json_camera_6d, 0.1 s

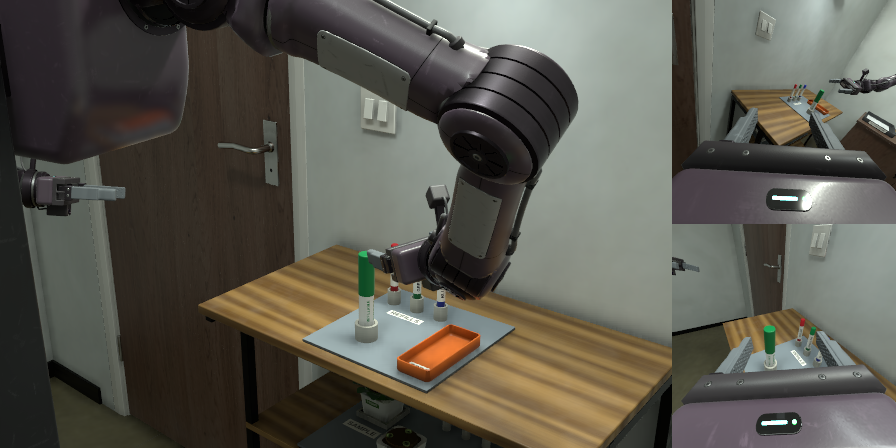R 103 35 1189, -29 -9 95, 93 -26 26, 92. L -399 -54 1436, 100 6 8, 7 8 -99, 75. Base. Camera 639, -1 -94 -34
{"right": {"position": [0.103, 0.035, 1.189], "rotation": [-0.228, -0.961, -0.159, 0.929, -0.264, 0.261], "gripper": 0.092}, "left": {"position": [-0.399, -0.054, 1.436], "rotation": [0.066, -0.995, -0.076, 0.073, 0.081, -0.994], "gripper": 0.075}, "base": [0.000, 0.000, 0.000]}

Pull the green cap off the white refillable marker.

{"right": {"position": [0.095, 0.032, 1.195], "rotation": [-0.193, -0.980, -0.039, 0.956, -0.197, 0.217], "gripper": 0.059}, "left": {"position": [-0.354, -0.034, 1.415], "rotation": [0.078, -0.991, -0.110, 0.089, 0.116, -0.989], "gripper": 0.052}, "base": [0.000, 0.000, 0.000]}
